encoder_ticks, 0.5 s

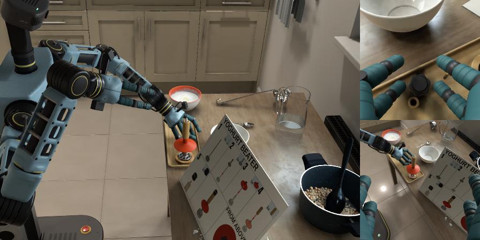R joints 68 85 -10 114 -53 87 -103, 370 -268 1215, 52 63 -57, 81 -57 11, 112, tips 19 -66 131, 19 66 131, -19 66 131, -19 -66 131. L joints 59 47 -79 101 -146 38 -47, 605 109 787, 69 -37 -62, -48 -88 0, 37, tips 19 27 131, 19 -26 131, -19 -26 131, -19 26 131. Torso joints 589. Base. Camera 403 -1181 1778, 9 81 -58, 100 -9 3
2824,3015,1933,3346,1445,3037,880,112,19,-66,131,19,66,131,-19,66,131,-19,-66,131,2725,2583,1145,3196,390,2477,1516,37,19,27,131,19,-26,131,-19,-26,131,-19,26,131,589,0,0,2048

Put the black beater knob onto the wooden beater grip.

2823,3015,1934,3345,1445,3036,880,112,19,-66,131,19,66,131,-19,66,131,-19,-66,131,2723,2568,1144,3177,385,2472,1515,28,19,22,131,19,-21,131,-19,-22,131,-19,22,131,589,0,0,2048
